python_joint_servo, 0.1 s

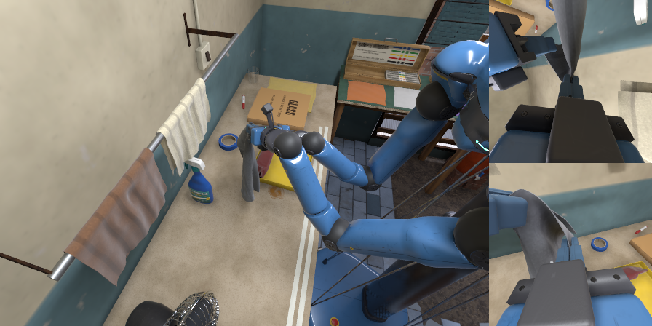R joints -15 6 128 -33 -67 17, 604 -191 1179, 92 -27 -28, -25 -96 12, 6. L joints -27 32 112 18 -81 153, 612 -132 1259, 62 -66 -42, 78 58 23, 4. Torso joints 742. Base. Camera 456 525 1845, 18 -64 -75, -97 -25 -1
right.servo_j([-0.262, 0.106, 2.229, -0.582, -1.161, 0.300])
right.gripper.move(0.006)
left.servo_j([-0.468, 0.565, 1.949, 0.323, -1.414, 2.677])
left.gripper.move(0.004)
torso.move(0.742)
base.move(0.000, 0.000, 0.000)

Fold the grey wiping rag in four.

right.gripper.move(0.000)
left.gripper.move(0.006)
